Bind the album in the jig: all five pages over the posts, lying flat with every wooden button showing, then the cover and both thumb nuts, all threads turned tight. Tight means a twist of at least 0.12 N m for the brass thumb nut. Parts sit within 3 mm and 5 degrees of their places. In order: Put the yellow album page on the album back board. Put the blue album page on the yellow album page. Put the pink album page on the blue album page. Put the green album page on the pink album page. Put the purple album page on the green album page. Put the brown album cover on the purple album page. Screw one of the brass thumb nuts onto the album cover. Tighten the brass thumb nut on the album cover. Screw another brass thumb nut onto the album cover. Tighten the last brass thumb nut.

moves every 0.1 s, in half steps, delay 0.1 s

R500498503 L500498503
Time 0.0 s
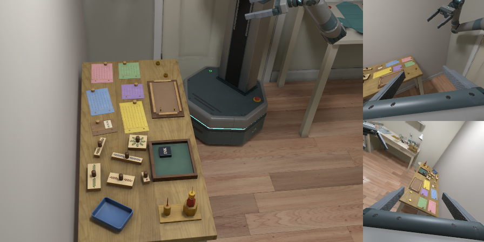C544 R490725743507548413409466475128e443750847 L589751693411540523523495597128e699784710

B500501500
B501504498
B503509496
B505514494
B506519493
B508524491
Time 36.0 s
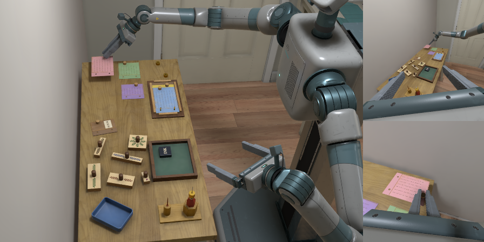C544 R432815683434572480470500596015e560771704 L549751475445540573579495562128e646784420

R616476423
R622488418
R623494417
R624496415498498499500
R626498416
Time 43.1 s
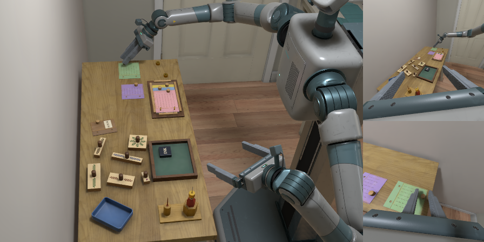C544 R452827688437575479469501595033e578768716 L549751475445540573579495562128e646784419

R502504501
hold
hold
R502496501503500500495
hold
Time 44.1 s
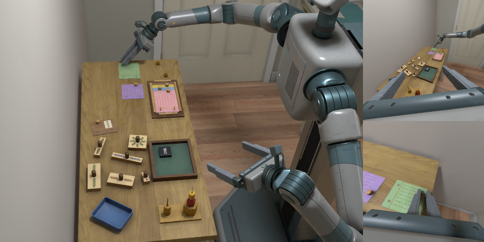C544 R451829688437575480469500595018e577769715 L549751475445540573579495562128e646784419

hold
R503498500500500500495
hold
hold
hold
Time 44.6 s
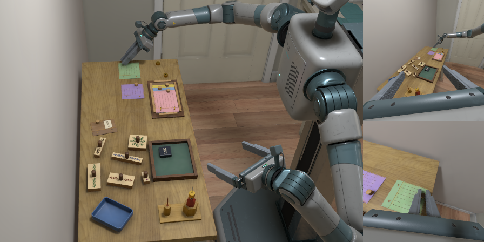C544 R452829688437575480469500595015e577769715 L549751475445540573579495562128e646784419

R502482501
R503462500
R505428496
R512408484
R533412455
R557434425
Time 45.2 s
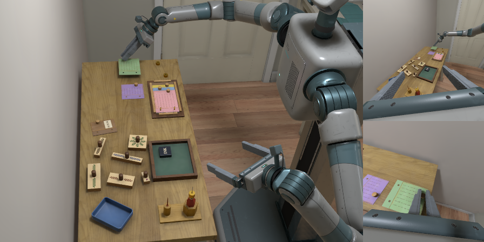C544 R452820687437575480469500595015e578765717 L549751475445540573579495562128e646784419

R575462401
R583480390
R585490387
R587496385
R587498385
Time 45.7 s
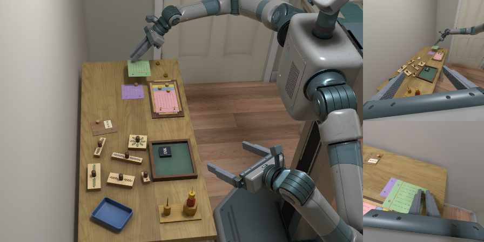C544 R466811669437575481470499595015e584760722 L549751475445540573579495562128e646784419

R587500385
R585504387
R585506387
R582508391e490556470
R576508399
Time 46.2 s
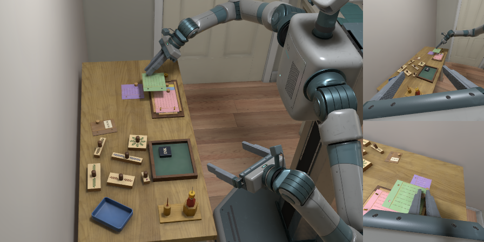C544 R484811646437575480470500595015e586767719 L549751475445540573579495562128e646784419

R560508418
R544506440
R528504466
hold
hold
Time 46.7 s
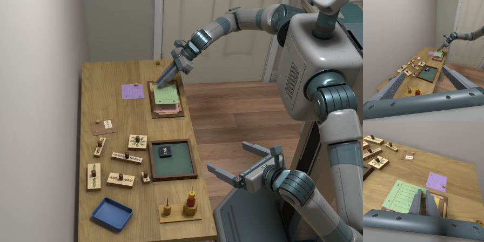C544 R496813629437575480469500595015e584778713 L549751475445540573579495562128e645784419

hold
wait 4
R500500503
hold
hold
hold
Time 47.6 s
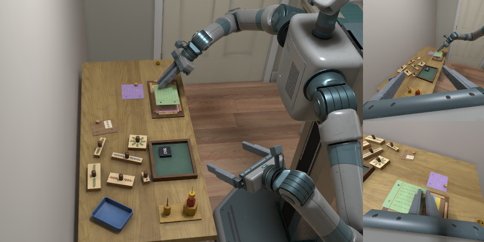C544 R496813629437575480469500595015e584778713 L549751475445540573579495562128e646784419

R502510501
R502524501
R504534501
R504538501
R504534501
R502532501
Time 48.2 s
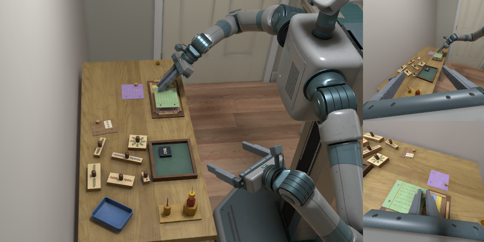C544 R496818629437575480469500595015e586780712 L549751475445540573579495562128e645784419

R502528501
R502526501
R503518500
hold
hold
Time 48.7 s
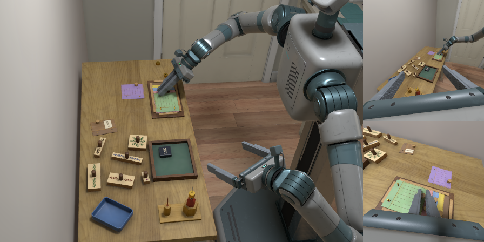C544 R496824629437575480469500595015e588782712 L549751475445540573579495562128e645784419

R502502501
hold
hold
R502502501500500500515
hold
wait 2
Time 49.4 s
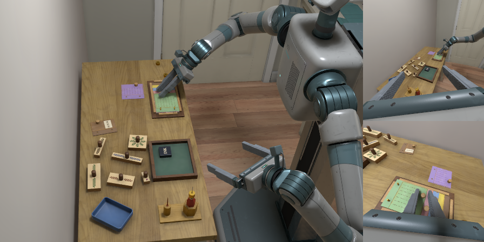C544 R496825629437575480469500595030e588783712 L549751475445540573579495562128e645784419

hold
hold
R502484501
R499468502501498498503
R487444511501494498500
R471432523500490497500
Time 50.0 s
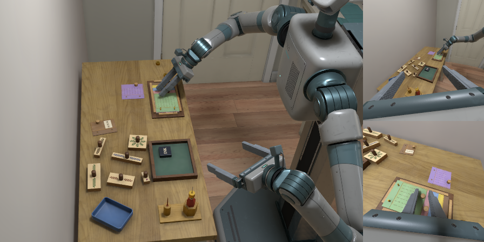C544 R496822630438575480469500595033e587782712 L549751475445540573579495562128e645784419

R444442543501488496500
R422462559501488496500e471440523
R405484572501488496500e469450515
R400496576501488498500e471462509
R406512570501488498500
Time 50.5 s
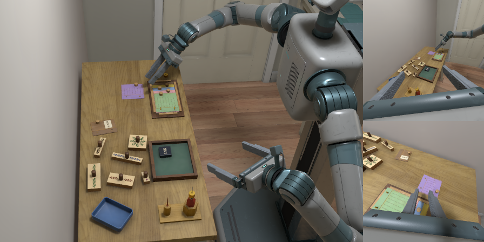C544 R482814639442578475461500592033e581771716 L549751475445540573579495562128e646784419

R422524559501488498500
R448536541501490498500
R473538523
R491528509500496500500
hold
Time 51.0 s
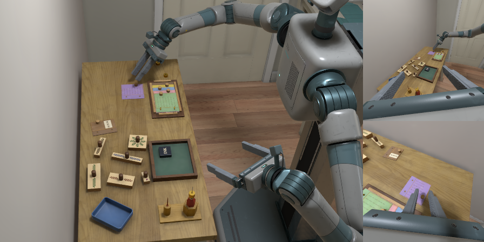C544 R469820649445579472454500589033e577769715 L549751475445540573579495562128e646784419

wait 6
R503498500
hold
hold
R498512499
R495528496
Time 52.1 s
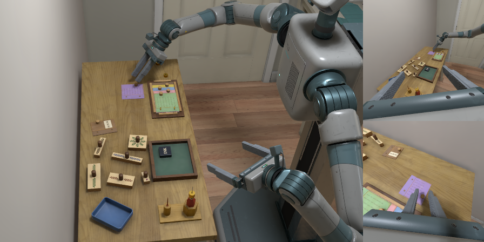C544 R469821649445579471454500589033e577770715 L549751475445540573579495562128e646784419

R494542495
R497542498
R498532499
hold
hold
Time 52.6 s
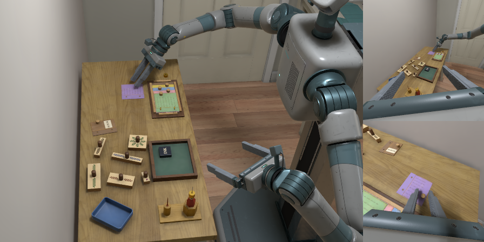C544 R468828648445579471454500589033e577773713 L549751475445540573579495562128e645784419

hold
R502498501500500500495
hold
R502498501500500500495
hold
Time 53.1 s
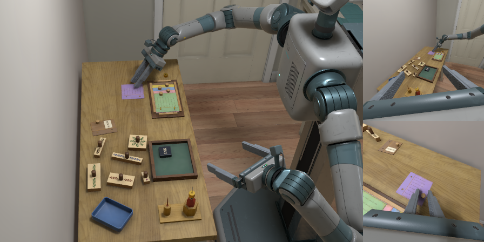C544 R468829648445579471454500589028e577774712 L549751475445540573579495562128e646784419

R502498501500500500495
hold
R502498501500500500495
hold
R503498500502500501495
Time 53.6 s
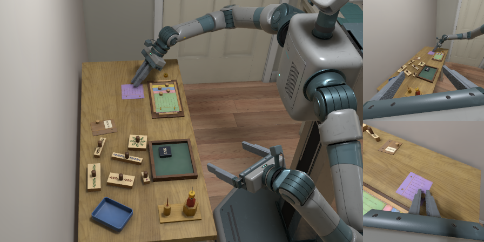C544 R468829648445579471454500589015e577774712 L549751475445540573579495562128e646784419

hold
hold
hold
R502484501
R502466501
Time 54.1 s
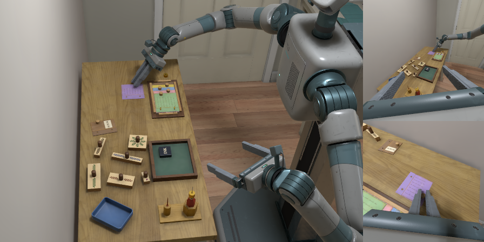C544 R468829648445579472454500589015e577774712 L549751475445540573579495562128e646784419

R503436500
R512416494
R538418476
R569434456
R593458441
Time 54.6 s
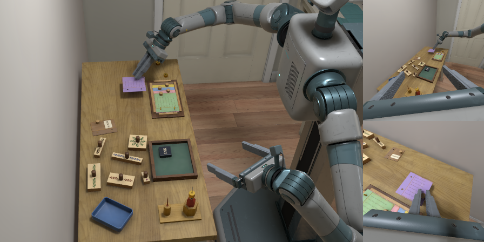C544 R471816646445579472454499589015e576769715 L549751475445540573579495562128e646784419

R606478434
R612494431498498499500
R611500430
R607504432
R598506438
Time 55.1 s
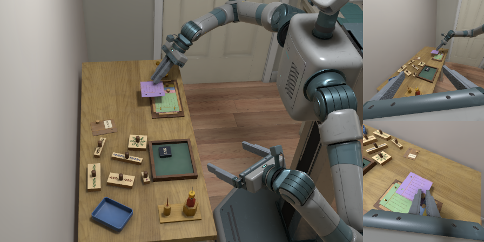C544 R492812633445578472454500589015e582768718 L549751475445540573579495562128e646784419

R578508451
R558506465e506514495
R533504482
hold
hold
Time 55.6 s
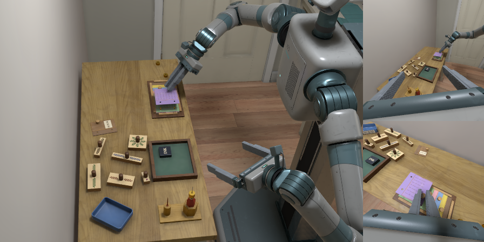C544 R506813625445578471453500589015e585772717 L549751475445540573579495562128e645784419

hold
hold
R502510501
R502520501
R502532501
R502536501
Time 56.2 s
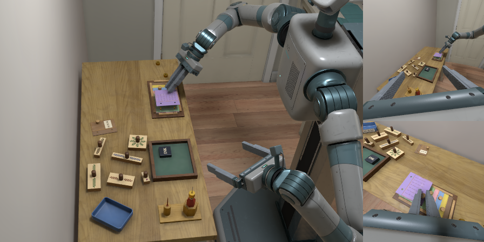C544 R506816625446579471453500588015e585772717 L549751475445540573579495562128e645784419

R502534501
R503532500
R503526500
R503522500
R502516501
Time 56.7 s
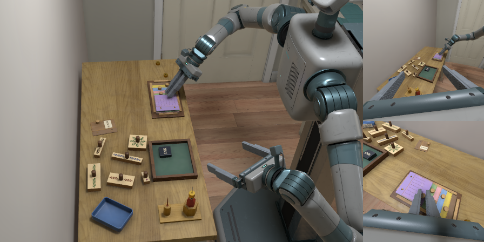C544 R506823625445579471453500588015e588775716 L549751475445540573579495562128e645784419

hold
hold
hold
R502500501500500500515
hold
hold
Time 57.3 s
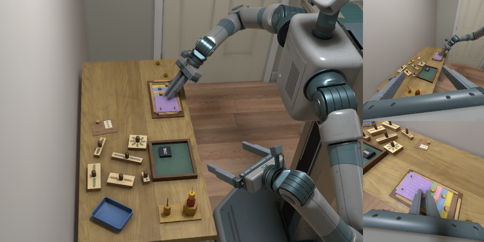C544 R506824625445579471453500588017e588776716 L549751475445540573579495562128e645784419

hold
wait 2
R500480500
R494462498500500500503
R471440486499498502500
R444436471
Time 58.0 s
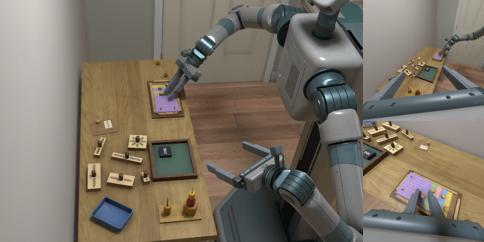C544 R506822625445579471453500588033e588776716 L549751475445540573579495562128e645784419

R411448452499496504500
R389466439e398544423
R376482432498496503500e395544413
R370488430498496503500e396536409
R370494430498496503500e401530405
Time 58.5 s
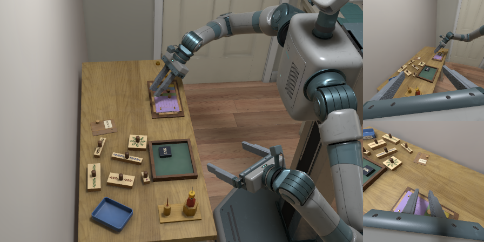C544 R488813615445578469452500587033e571781704 L549751475445540573579495562128e646784419

R370496430499496504500
R370498430498498506500
R369500432498498506500
R371502433498498506500
R371506433498496503500
